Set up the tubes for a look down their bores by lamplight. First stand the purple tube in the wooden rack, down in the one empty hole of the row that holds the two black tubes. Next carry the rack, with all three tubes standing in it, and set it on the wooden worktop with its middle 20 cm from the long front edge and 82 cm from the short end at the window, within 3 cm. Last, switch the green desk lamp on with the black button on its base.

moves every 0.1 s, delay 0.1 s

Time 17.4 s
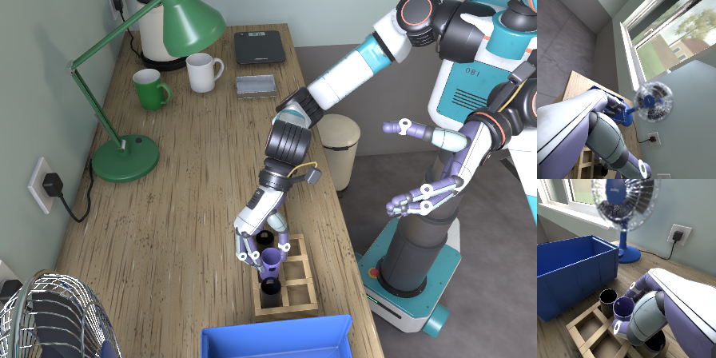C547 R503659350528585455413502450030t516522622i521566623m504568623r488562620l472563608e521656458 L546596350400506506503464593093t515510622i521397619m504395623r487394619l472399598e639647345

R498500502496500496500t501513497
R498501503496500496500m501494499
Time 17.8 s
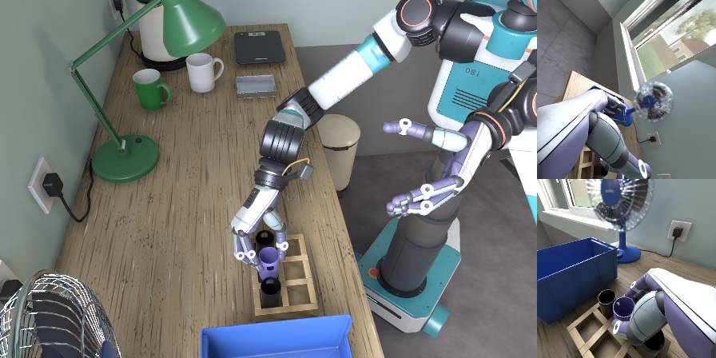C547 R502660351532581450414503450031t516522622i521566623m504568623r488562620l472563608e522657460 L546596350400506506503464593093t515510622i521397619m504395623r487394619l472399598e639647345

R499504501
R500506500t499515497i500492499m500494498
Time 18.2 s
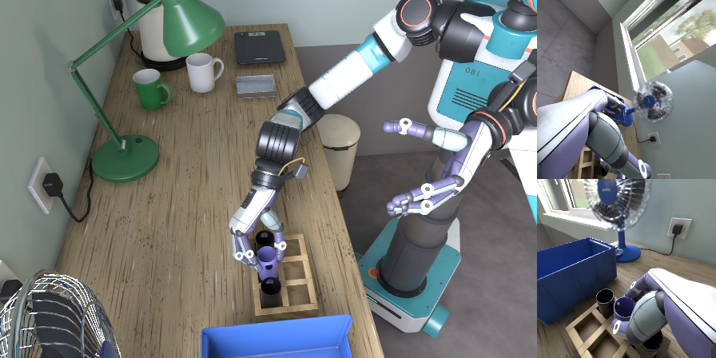C547 R502661351534579449414505450030t516522622i521566623m504568623r488562620l472563608e522658462 L546596350400506506503464593093t515510622i521397619m504395623r487394619l472398598e639647345

R501504500t500513497i499493499
R501504501t501512497i499494498
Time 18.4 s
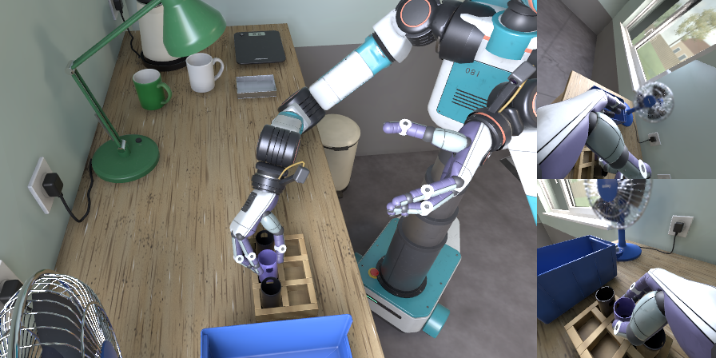C547 R502663351534579449414505450030t515521622i521566623m504568623r488562620l472563608e523659462 L546596350400506506503464593093t515510622i521397619m504395623r487394619l472399598e639647345

R500505500t501511497m500495498
R500505500i500495499
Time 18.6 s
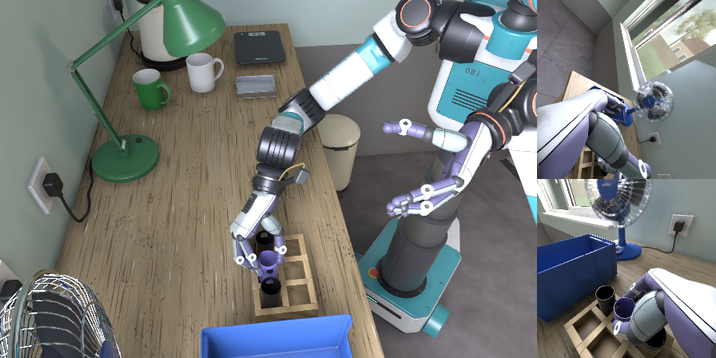C547 R502664351534579449414505450031t515521622i520566623m504567623r488562620l472563608e523659462 L546596350400506506503464593093t515510622i521397619m504395623r487394619l472399598e639647345

R501502501t501514497i500495499 L501499501
Ri500494499
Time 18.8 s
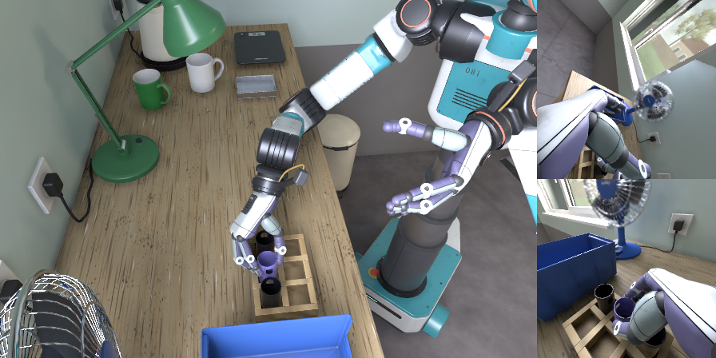C547 R502665351534579449414504450031t515521622i520566623m504568623r488562620l472563608e523659463 L546596351400506506503464593093t515510622i521397619m504395623r487394619l472399598e639647345

Rm500494498
Rt501516496i500492498m500493498
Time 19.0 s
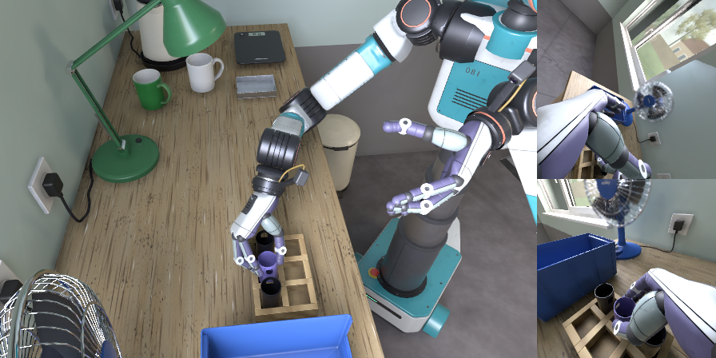C547 R502665351534579449414504450030t515522622i521566623m504568623r488562620l472563608e523660463 L546596350400506506503464593093t515510622i521397619m504395623r487394619l472398598e639647345

Rm500494498
Rt500507499i500497500m500497500
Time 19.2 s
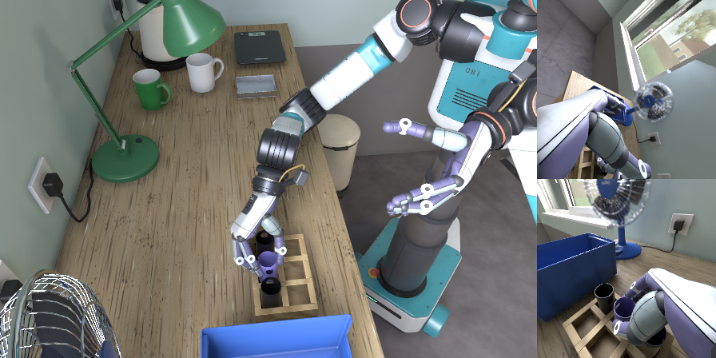C547 R502665351534579449414504450030t515522622i521566623m504568623r488562620l472563608e523660463 L546596350400506506503464593093t515510622i521397619m504395623r487394619l472398598e639647345

Rt500499500i500501500m500501500
R500499500r500501500l500501500
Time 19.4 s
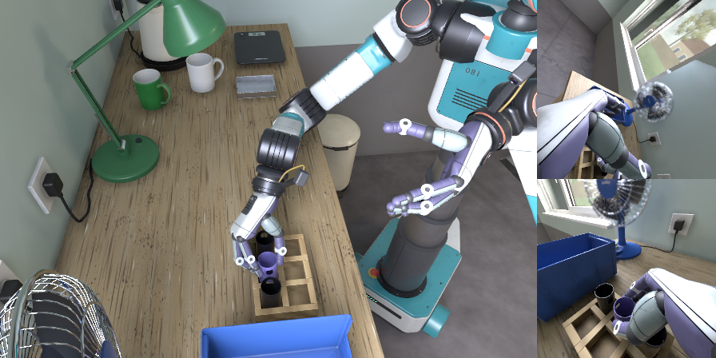C547 R502665351534579449414504450031t515521622i521567623m504568623r488562620l472563608e523660463 L546596350400506506503464593093t515510622i521397619m504395623r487394619l472399598e639647345

Rt500499500i500501500m500501500
R500495501m500501500r500502500l500502500
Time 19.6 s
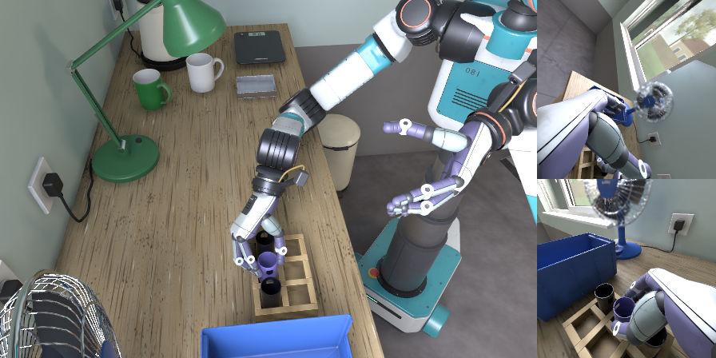C547 R502665351534579449414505450034t515520622i521567623m504569623r488562620l472564608e523659462 L546596350400506506503464593093t515510622i521397619m504395623r487394619l472399598e639647345

R500490502t500498500i500502500m500502500r500503500l500503500
R499481503t500495500i500506500m500507500r500507500l500507500
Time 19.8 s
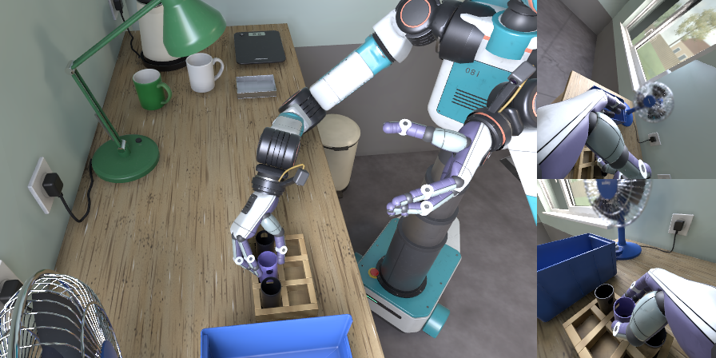C547 R502663352534579449414505450035t515519622i521568623m504570623r488564620l472565608e523659462 L546596350400506506503464593093t515510622i521397619m504395623r487394619l472399598e639647345

R498472503t500493500i500511500m500510500r500511500l501510500
R499477502506504501500t500492500i500513500m500512500r500516500l499517498
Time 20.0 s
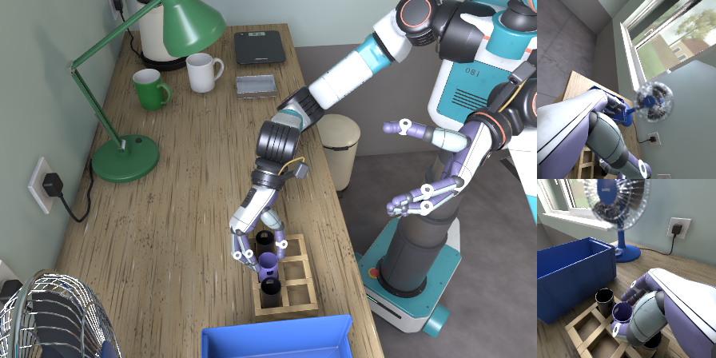C547 R501657352534579449414504450044t515516622i521573623m504575623r488569620l472570608e521657462 L546596350400506506503464593093t515510622i521397619m504395623r487394619l472399598e639647345

R502491499514509502500t500491500i500513500m500511500r500515500l500517497
R504503496519512502500t500490500i500512500m500511500r500517500l501513497
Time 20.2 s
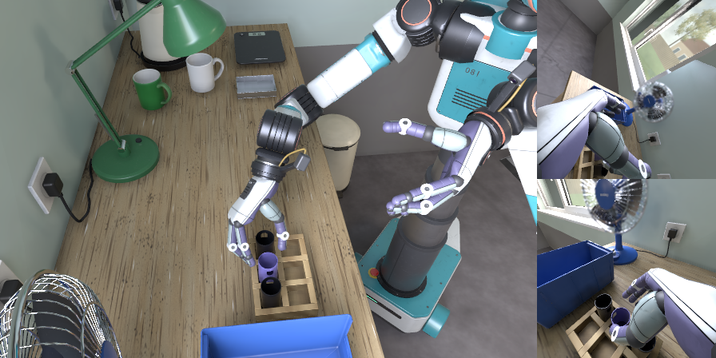C547 R501655353531583453411507454053t516512622i521580623m504581623r488577620l472578607e520655460 L546596350400506506503464593093t515510622i521397619m504395623r487394619l472399598e639647345

R503510495521514503500t500489500i500512499m500511500r500515500l501510497
R503511496521514503500t500489500i500511498m500512500r500514499l500509497
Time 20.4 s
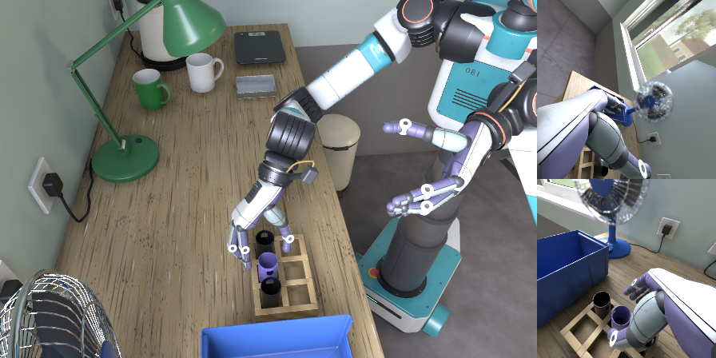C547 R501657352525590463407511464066t515506622i521587623m504587623r488586620l472587605e520652453 L546596350400506506503464593093t515510622i521397619m504395623r487394619l472399598e639647345

R503510496519512503500t500489500i500511498m500512500r500512499l500509496
R503507497514509502500t500489499i500510497m500511499r500510500l500508496
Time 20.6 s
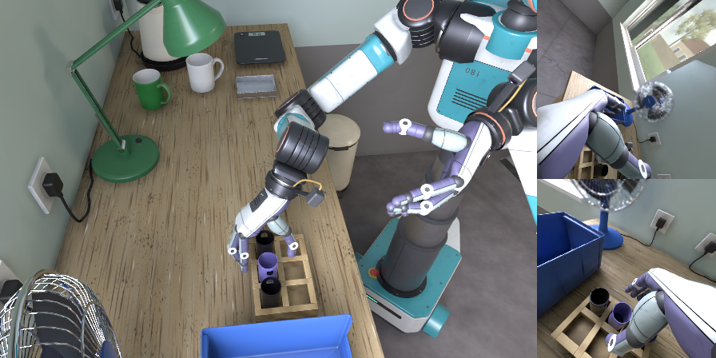C547 R502660351519595475404513476080t515499623i521594622m504595623r488595620l472592603e521649445 L546596350400506506503464593093t515510622i521397619m504395623r487394619l472398598e639647345

R502504499508506501500i500508498m500509500r500508500l499508496
R501502500504503501500
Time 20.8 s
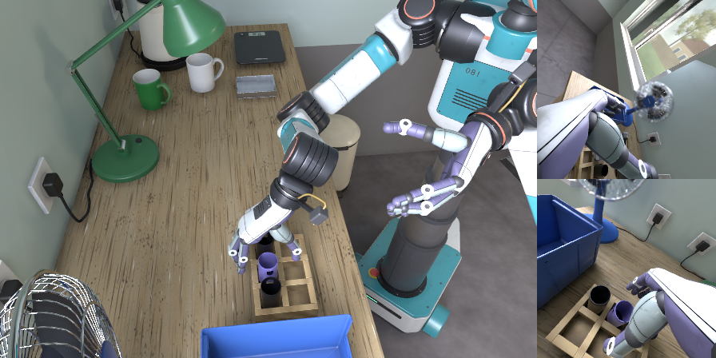C547 R502661351517597483402514484093t515493622i521600620m504601623r488602620l472597601e522646440 L546596350400506506503464593093t515510622i521397619m504395623r487394619l472398598e639647345

Rr500503500
Rl500501499
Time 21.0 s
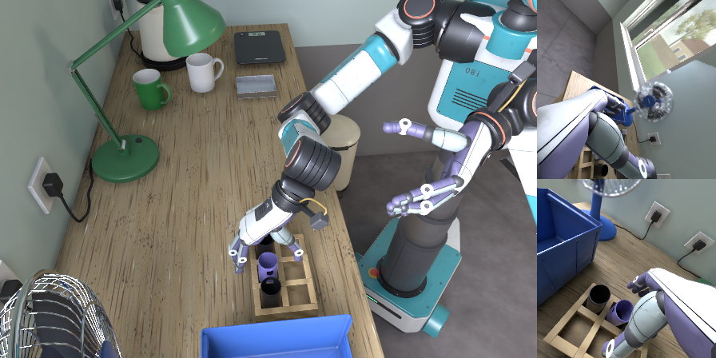C547 R502662351515598485402513486093t515490622i521603619m504605623r487605619l472601599e522646438 L546596350400506506503464593093t515510622i521397619m504395623r487394619l472398598e639647345

hold
hold
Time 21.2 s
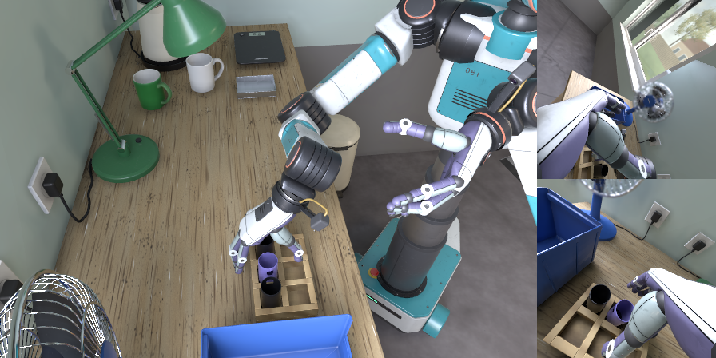C547 R502662351515598485402513485093t515490622i521603619m504606623r487606619l471601598e522646438 L546596350400506506503464593093t515510622i521397619m504395623r487394619l472398598e639647345

hold
Rl501499501
R500500499
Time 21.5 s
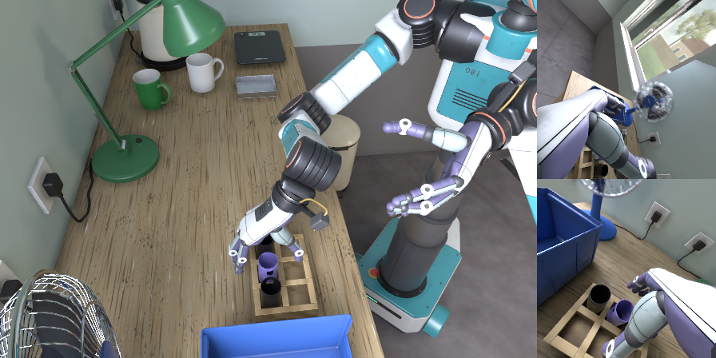C547 R502662351516598485402513485093t515490622i521603619m504606623r487606620l472601598e522646438 L546596350400506506503464593093t515510622i521397619m504395623r487394619l472398598e639647345

Rl500499501
Rl499501500
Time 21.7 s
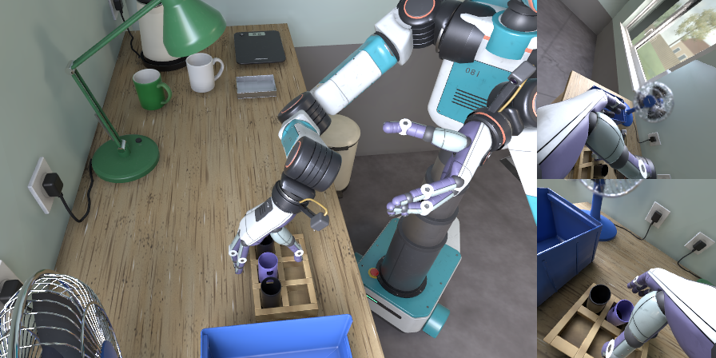C547 R502662351516598485402513485093t515490622i521603619m504606623r487606620l472601599e522646438 L546596350400506506503464593093t515510622i521397619m504395623r487394619l472399598e639647345

hold
Rl500501499
R501502500t500504501i500498501m500497500r500497500l500498501
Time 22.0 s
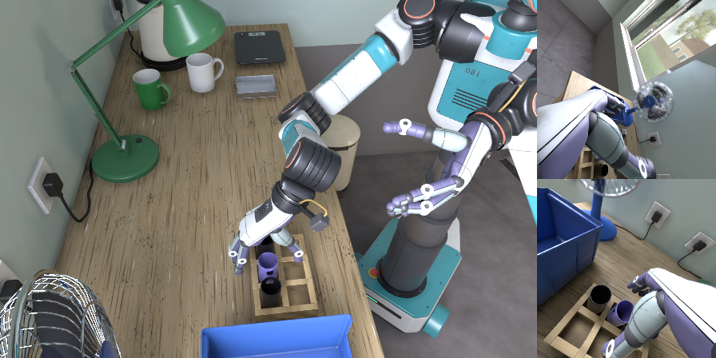C547 R502662351516598485402513485093t515490622i521603619m504606623r487606620l471601599e522646438 L546596350400506506503464593093t515510622i521397619m504395623r487394619l472398598e639647345

R501509500t500508501i500495502m500494500r500494500l501495502
R500516501t500511500i500492502m500491499r500491500l500493504
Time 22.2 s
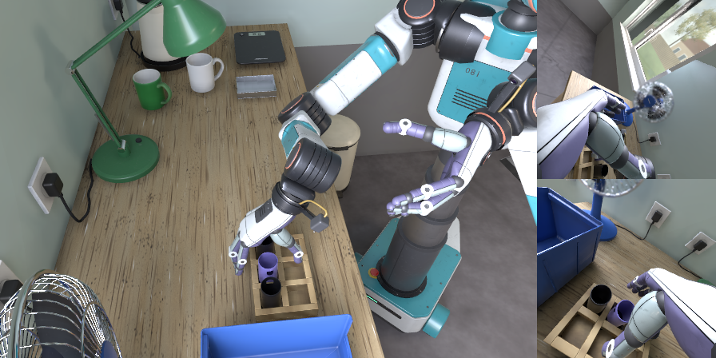C547 R502663351516598485402513485093t516492622i521603619m504604623r487604620l472600599e522646438 L546596350400506506503464593093t515510622i521397619m504395623r487394619l472398598e639647345

R500521501t499511500i500490503m500489500r500490500l500494503
R500522501t499510500i500490503m500489500r500489500l500496502
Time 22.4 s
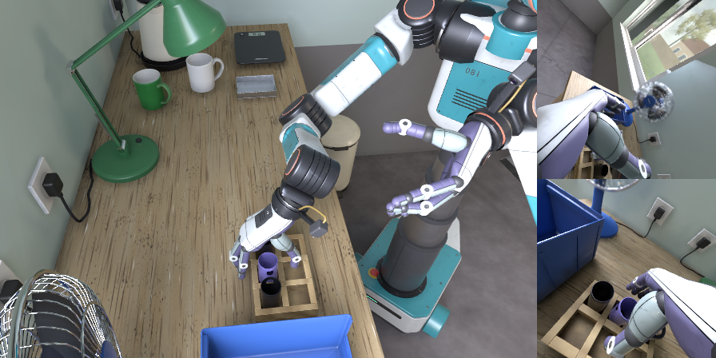C547 R502667351516598485402513485084t516499622i521597621m504598623r488598620l472596601e523647439 L546596350400506506503464593093t515510622i521397619m504395623r487394619l472398598e639647345

R501518501t500510500m500489500r500490500l500496502e501505506
R500513500t500510500i500493501m500489500r500490499l501494502
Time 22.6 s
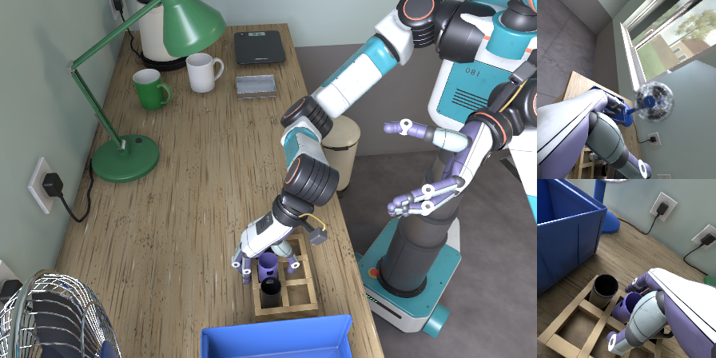C547 R503672351516598485402513485072t515505622i521591622m504592623r488592620l472593602e524650440 L547596350400506505503464593093t515510622i521397619m504395623r487394619l472398598e640647345

R499506501t500508500i500492501m500489500r500490500l500494502 L499500500
Rt500502500i500489500m500501500r500491500l500492503
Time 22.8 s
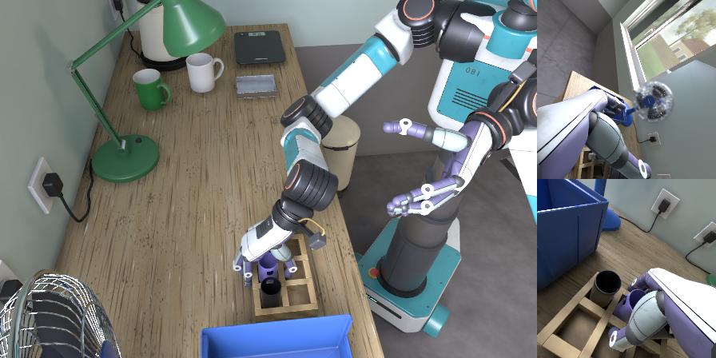C547 R502674351516598485402513485063t515509622i521588623m504586623r488586619l472590604e524650441 L546596350400506506503464593093t515510622i521397619m504395623r487394619l472399598e640647345

R500499501t500506499i500496500m500498499r500499500
Rt501526496i500490500m501494499r500498500
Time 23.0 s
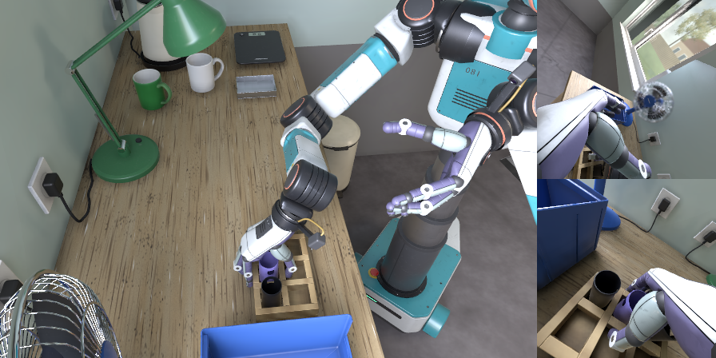C547 R502674351516598485402513485063t515507622i521583623m504586623r487583620l472585606e524650441 L546596350400506506503464593093t515510622i521397619m504395623r487394619l472399598e639647345

Rt503544489i499483500m501487498r500496499
Rt503543488i499479499
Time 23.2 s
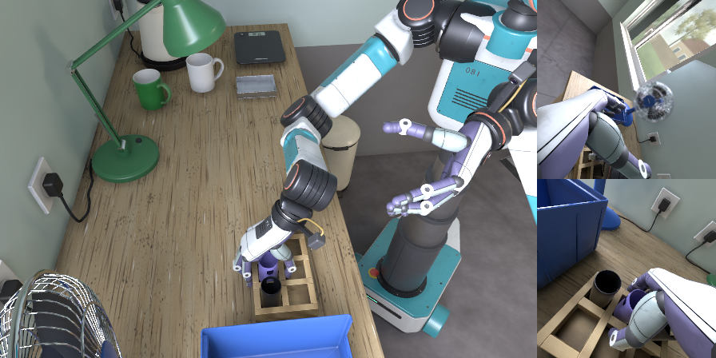C547 R502674351516598485402513485060t516510622i521585623m504585623r487584620l472584606e524650441 L546596350400506506503464593093t515510622i521397619m504395623r487394619l472398598e639647345

R501500500t503544485i499474497m500483497l501497501
Rr501494500
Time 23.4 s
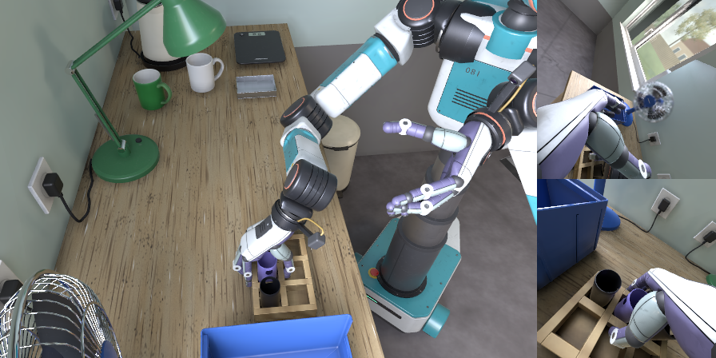C547 R502674351515598485402513485059t516511623i521585623m504585623r487584619l472584606e524650441 L546596350400506506503464593093t515510622i521397619m504395623r487394619l472398598e639647345

Rr501493500
hold
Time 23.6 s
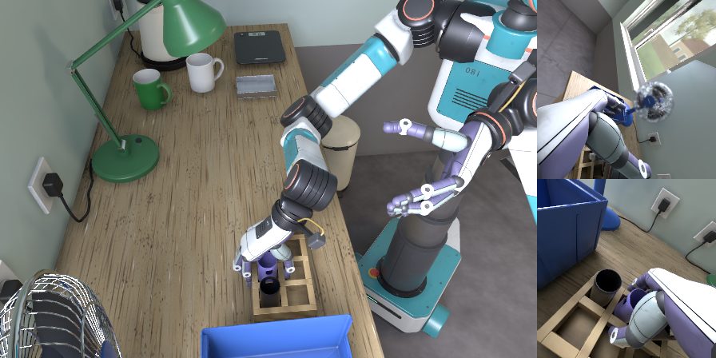C547 R502674351515598485402513485058t516511622i520584623m504584623r487584619l472582606e524650441 L546596350400506506503464593093t515510622i521397619m504395623r487394619l472399598e640647345

Rl500498500
hold
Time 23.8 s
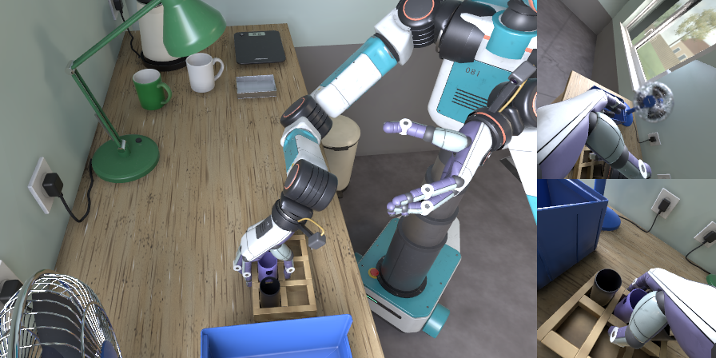C547 R502674351516598485402513485058t517511623i520585623m503584623r487584619l472582606e524650441 L546596350400506506503464593093t515510622i521397619m504395623r487394619l472399598e640647345

hold
R500494500t501543485l500502500
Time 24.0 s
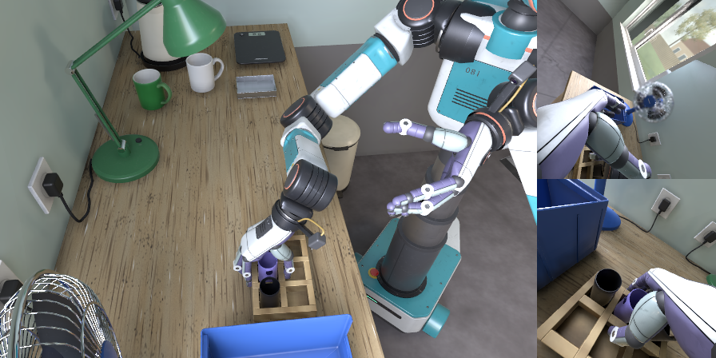C547 R502674351516598485402513485058t517511623i520585623m503584623r487584619l472582606e524650441 L546596350400506506503464593093t515510622i521397619m504395623r487394619l472398598e639647345

R500487502l500498501
R498478510 L501499501
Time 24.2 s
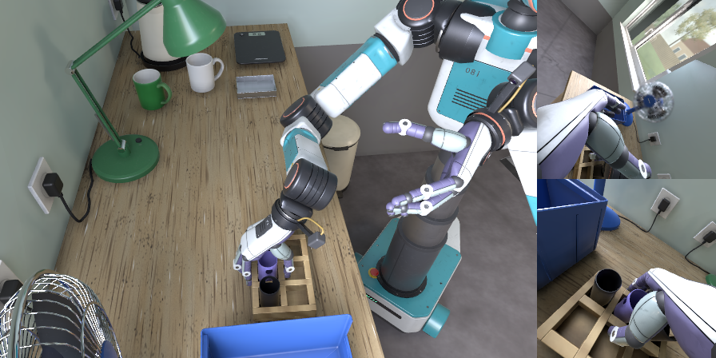C547 R502673351516598485402514485058t517511623i520585623m503584623r487584619l472583606e524650441 L546596350400506506503464593093t515510622i521397619m504395623r487394619l472398598e639647345

R496475521t500544484l500499500
R493483536l501498500
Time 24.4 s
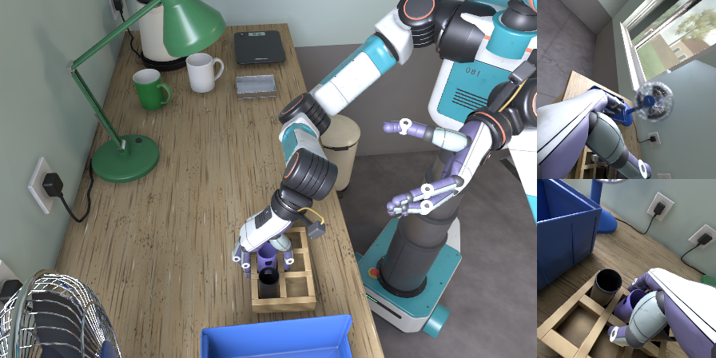C547 R502668354515598485402513485058t517511623i520585623m503584623r487584619l472581607e523649442 L547596350400506506503464593093t515510622i521397619m504395623r487394619l472398598e639647345

R490494551
R488498558
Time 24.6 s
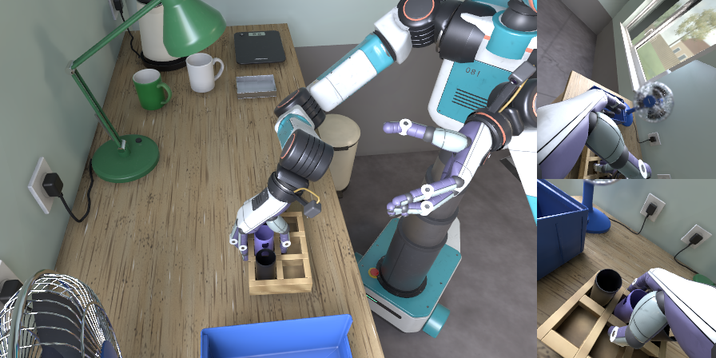C547 R500665363515598485402513485058t517511623i520585623m503584623r487584619l472582606e520649447 L546596350400506506503464593093t515510622i521397619m504395623r487394619l472398598e639647345

R488498559l500502500e489502557
R489499558t499543484l500498501e491498558 L501499500
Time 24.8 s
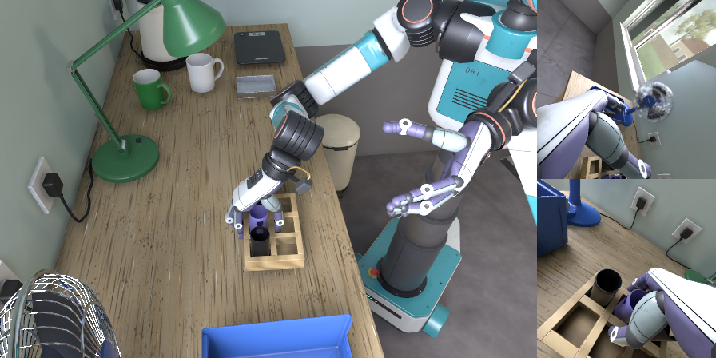C547 R497665376515598484402513485058t517511623i520585623m503584623r487584619l472581606e518651459 L546596350400506506503464593093t515510622i521397619m504395623r487394619l472399598e640647345

R489499558l500502500e495495559 L500499501
R489499558l500499500e499491560 L500499501
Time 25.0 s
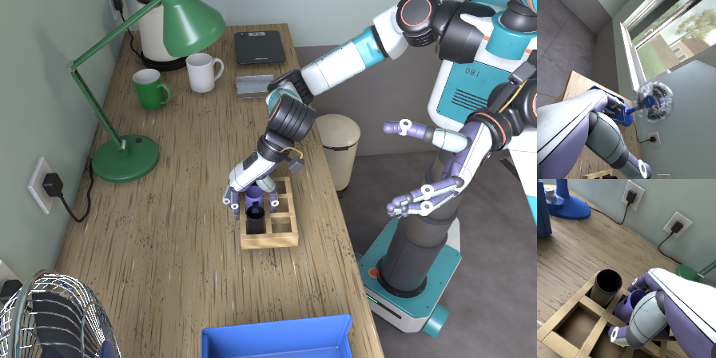C547 R493665391515598484402513485058t516511623i520585623m503585623r487584620l472583606e515650478 L546596350400506506503464593093t515510622i521397619m504395623r487394619l472398598e639647345

R489499557l500497501e502486560
R489499555i501474498r501494500l500498500e504481560
